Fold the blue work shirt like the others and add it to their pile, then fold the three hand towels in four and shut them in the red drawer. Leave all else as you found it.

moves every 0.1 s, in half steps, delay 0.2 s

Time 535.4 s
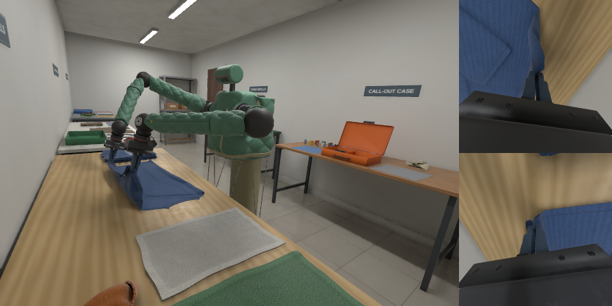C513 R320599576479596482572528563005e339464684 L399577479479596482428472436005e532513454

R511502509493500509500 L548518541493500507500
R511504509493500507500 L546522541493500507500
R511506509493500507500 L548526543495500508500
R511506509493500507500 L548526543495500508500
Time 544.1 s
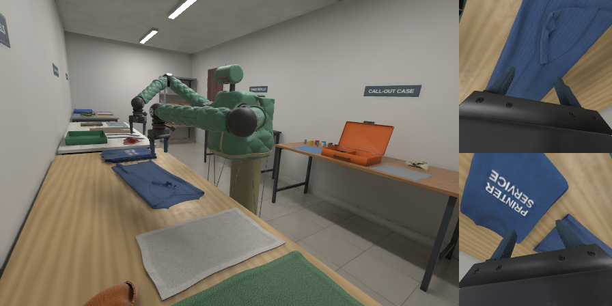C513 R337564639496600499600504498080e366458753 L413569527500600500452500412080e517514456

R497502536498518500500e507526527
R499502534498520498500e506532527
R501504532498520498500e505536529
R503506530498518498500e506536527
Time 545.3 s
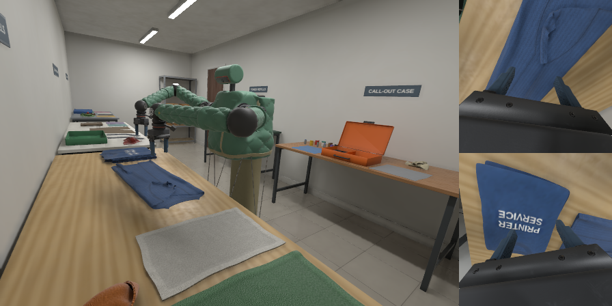C513 R336570657500600493591498459080e376478776 L413569527500600500452500412080e517514456

R514518499496514496500e489572511
R515518493496512496500e487574509
R515518491499512494500e484574504
R515516487499512494500e482570500
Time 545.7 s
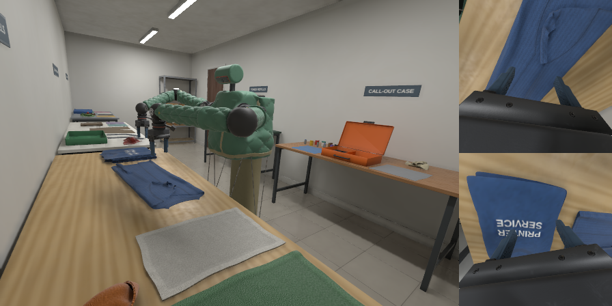C513 R338575658503599490585492447080e377489780 L413569527500600500452500412080e517514456

R516516483498512496500e480572496
R518516482498510496500e480568494
R518514478499508494500e475566486
R518512476499508494500e475564486
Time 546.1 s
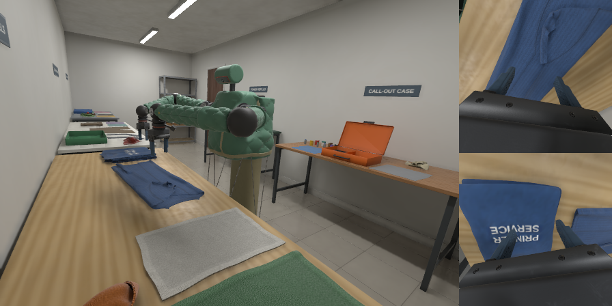C513 R341579656506599488579488440080e375500781 L413569527500600500452500412080e517514456

R519512474498508496500e475560484
R519512472498508496500e472556477
R519510470500506496500
R519508468500506498500
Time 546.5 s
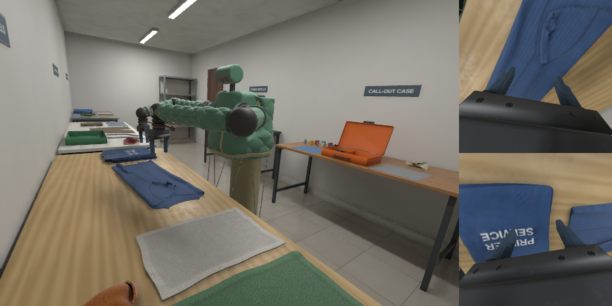C513 R344583650510599487575484436080e371511779 L413569527500600500452500412080e517514456

R521506468500504498500
R519504466500504498500e469544469
R519504466502504498500e467540465
R517500465502504498500e467534465
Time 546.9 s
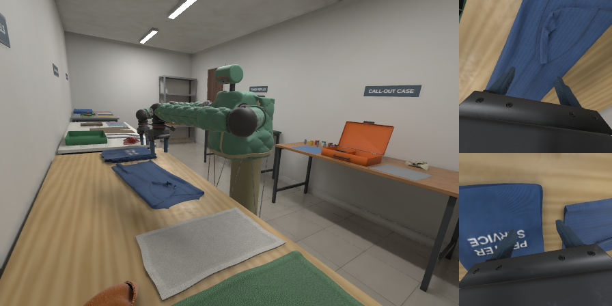C513 R348585644511598486572482432080e367519775 L413569527500600500452500412080e517514456

R519500466502504498500e467528463
R517498465e468524459
R517498467502502500500e470522461
R517498469504502502500e469518463
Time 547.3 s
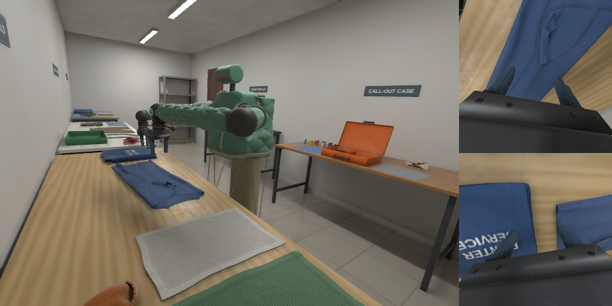C513 R351586636512598487569482430080e361525768 L413569527500600500452500412080e517514456

R517496471504502502500e470514459
R515494471504502502500e470512457
R515494473e474512459
R515494473504502502500e472506459
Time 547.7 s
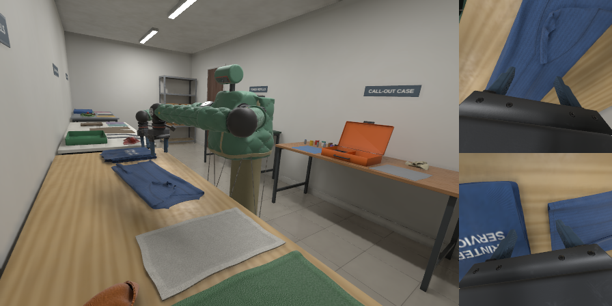C513 R354586630511599489568484429080e356527761 L413569527500600500452500412080e517514456

R512494475504502502500e474504461
R512490475504502504500e474502459
R512492479e478496462
R512492479504500504500e477498464 Le494500503
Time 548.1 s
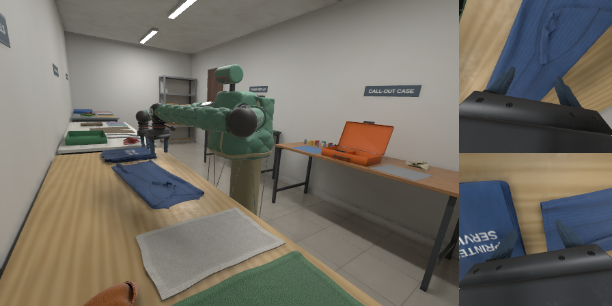C513 R357586624510599492568487427080e351528754 L413569527500600500452500412080e517514456

R510490481504500504500e478496462
R510490483504502504500e480494462
R509492485504502502500e481496466
R509492485504500502500e483498470
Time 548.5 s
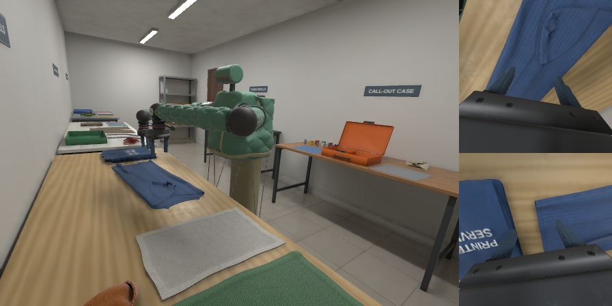C513 R358584619507600494567491427080e347526748 L413569527500600500452500412080e517513456

R507492487504500504500e483494470
R507490489e486492475
R507492491502502504500e488498475
R505492490502502504500e486494475
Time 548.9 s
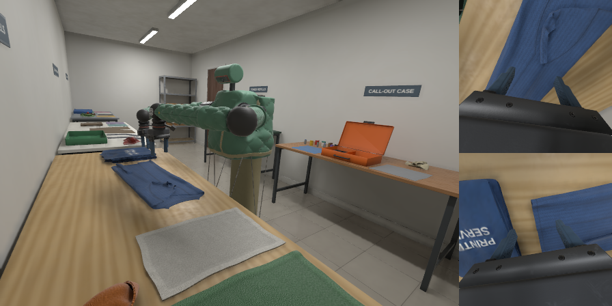C513 R360583617505600497567494426080e344524743 L413569527500600500452500412080e517513456

R505494492502500504500e488494477
R505492492502500502500e490496479
R505490492502500502500e490494481
R506498497502500502500e492498483
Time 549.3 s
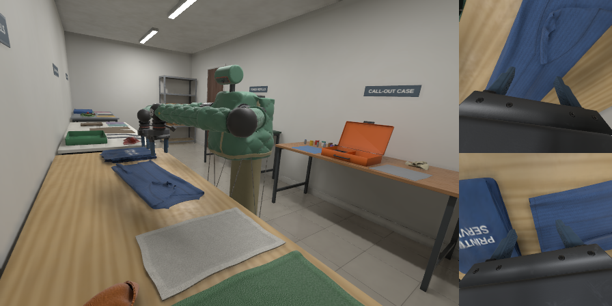C513 R360583615502600498566497425080e342523740 L413570527500600500452500412080e517514456

R504496496502500502500e492500483
R502492496
hold
hold
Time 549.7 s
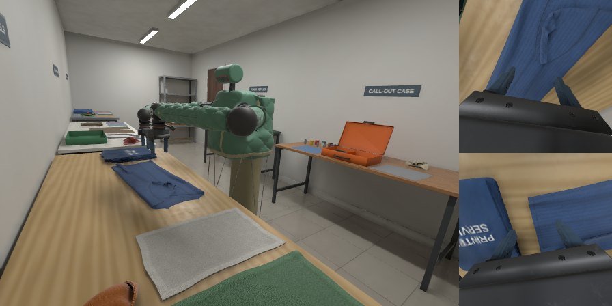C513 R361582613501600500567499425080e341521738 L413569527500600500452500412080e517513456

hold
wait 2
R504496498
R504496496
hold
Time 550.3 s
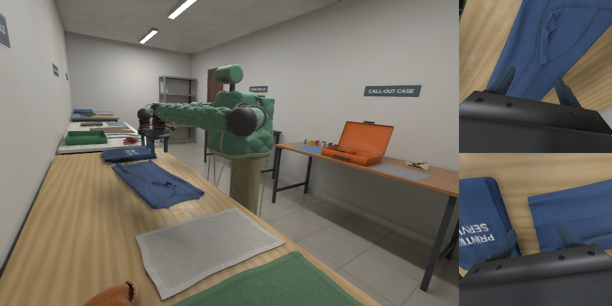C513 R361582613501600500566499425080e341521738 L413569527500600500452500412080e517513456

hold
R504498500 L502498500
L496500504500498500500
R504500500 L489502507500494500497
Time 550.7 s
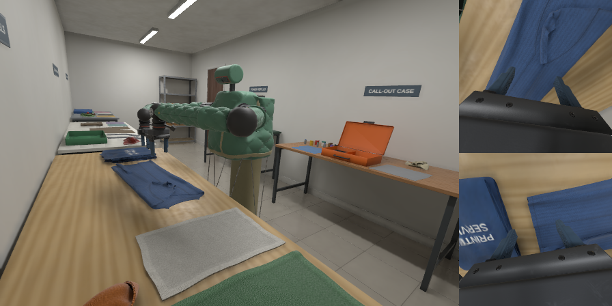C513 R361581613501600500566499425080e341522737 L413569527500600500452500412080e517513456

R504502500 L476506516500488500500
R504502500500502502496 L462508522500484502500
R506504501 L447512531500478502500
R506506501500500500493 L436516536500472500496e417510524
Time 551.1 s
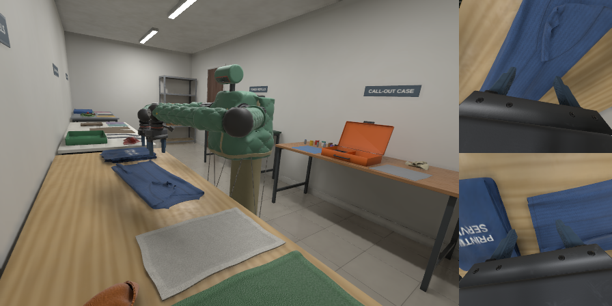C513 R361582613501600500566499425080e341522737 L410570528501600500457500410077e513514457

R506508499 L430518544500470500500e409510530
R506508499500500500497 L428518543500470502497e413514532
R508510501 L430520542500468502500e414516534
R508506501 L428518541500468502500
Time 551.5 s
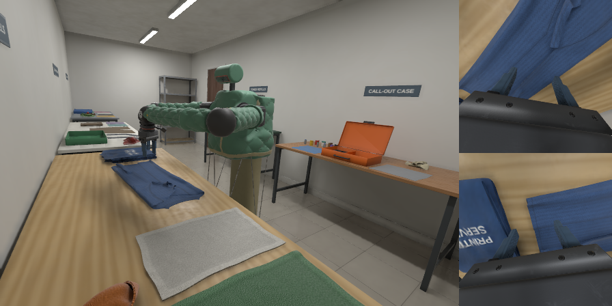C513 R362584613500600500566500425073e341522737 L396574536501600500474500403073e497515461

R506506499 L426516541500468502500
R506508499500500502495 L428518541500468500495
R506508499 L428518543500468500500
R506508501500500500497 L428518543500470502497e423518549
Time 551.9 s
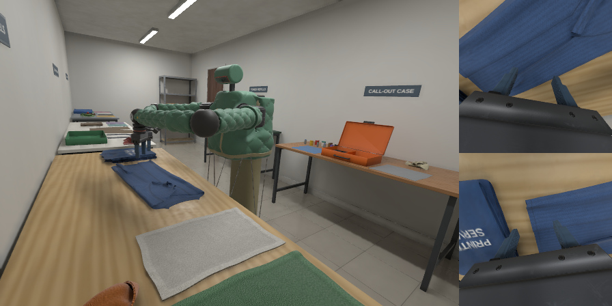C513 R363587613500600500566500425064e341523736 L378579546500600500500500400065e481518469

R508508501 L426518543500468502500e425516551
R508508501 L428518541500468502500e424514555
R508510501 L428520541500470502500
R506506499500500502495 L426516543500470502495
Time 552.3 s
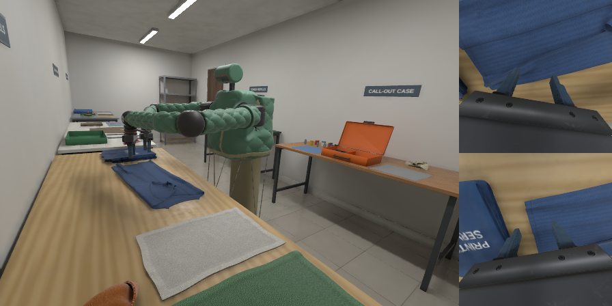C513 R364589613500600500566500425062e340523736 L362584555501600500524500403062e465520478

R506508499 L428518543500468502500
R506508499500500500497 L428518541500468502497
R506508501 L430518540500470502500e435520568
R506512501 L432522542500472500500e439520571
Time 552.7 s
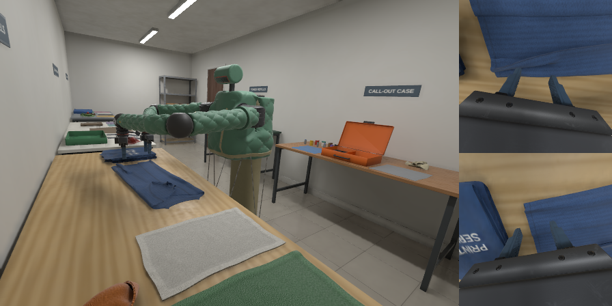C513 R364592613499600500566500425054e340525735 L346588564500600500545500411054e451524490

R508520501 L440530539500476502500e443526569
R508532499 L446542535500478502500e450532566
R506544497 L461550526500486502500
R508552497 L476560520500492502500
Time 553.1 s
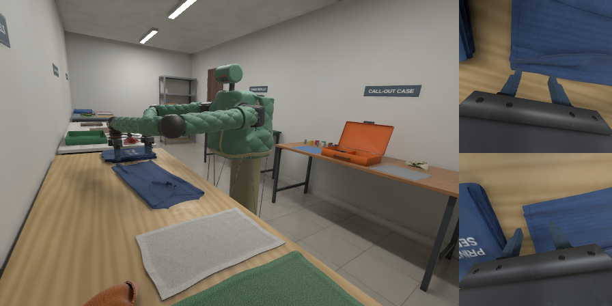C513 R365596613500600500566500425054e340526735 L332595573501600500562500422054e439527503

R506552499e497516488 L487558513
R506548499 L493550509
R504532498 L499534506
R504518500 L502520502500500500497
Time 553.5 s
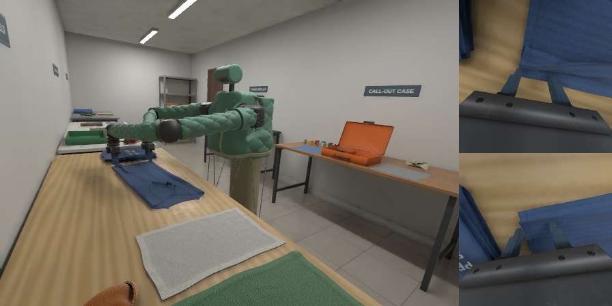C513 R366607612500600500566500425054e340530733 L326607577500600500566500425054e434534511

R504506500500500502497 L502506500
R502504500500500500508
hold
hold
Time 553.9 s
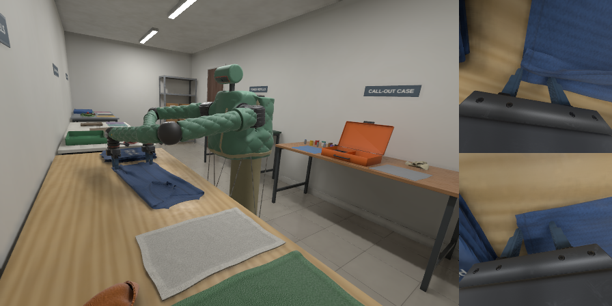C513 R366610612499600500566500425052e340531732 L326610577500600500566500425051e433537512

hold
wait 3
R502502498500500500494 L506508499500500500495
R504502496500500502490 L506508497500500500490
R507504495 L509506495
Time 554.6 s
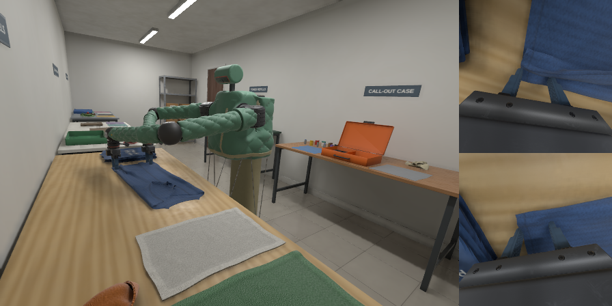C513 R366610612500600500566500425052e340531732 L325610577500600500566500425051e433537512

R507504495500500500493 L509506493498500498490
R507502495 L509506493
R506502497500500500495 L509506493498500500494
R507504495 L511506493
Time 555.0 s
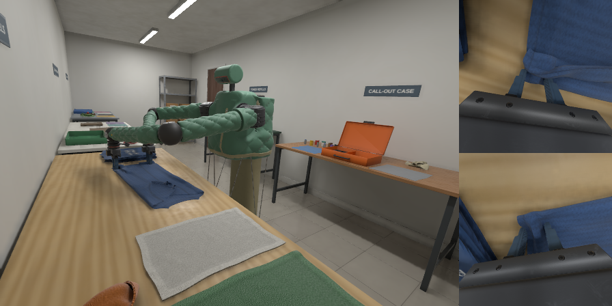C513 R367610611499600500566500425036e339532731 L326610577500600501566501425037e434537512

R507504495500500500495 L511508493500500500494
R509502495 L509508493
R509504495500500500494 L509506493498500498494
R507504495 L509506493
